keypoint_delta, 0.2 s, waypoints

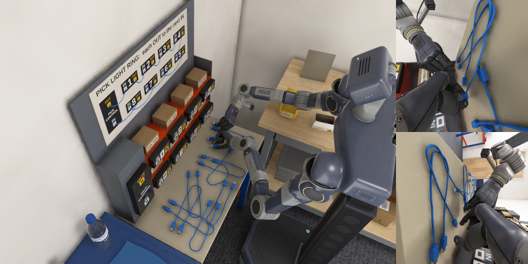R 131 1227 1097, -71 71 -3, 5 0 -100, 15, tips 15 26 125, 15 68 126, 7 43 74, -10 40 66, -21 39 60. L 110 1239 980, -71 71 4, -5 1 -100, 1, tips 14 -36 124, 16 -61 126, 6 -44 68, -10 -40 60, -21 -40 55. Base. Camera 1280, 1 76 65, 100 -1 0

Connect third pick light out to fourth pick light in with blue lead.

R475508473501500505501500496t500501500i500500500m500500500r500500500l501500499 L497494477499499505499499496t505473488i505528487m500500497r500499497l500499499 B500500500
